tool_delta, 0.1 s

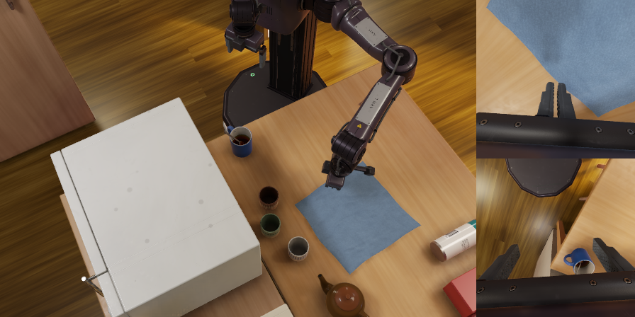R -54 1371 1075, 0 100 0, 84 0 -54, 110. L 206 1576 729, -12 98 16, -27 12 -95, 5. Camera 2353, -5 89 46, 100 6 0

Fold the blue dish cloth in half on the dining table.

R500500500500500500500 L530485507503511501503
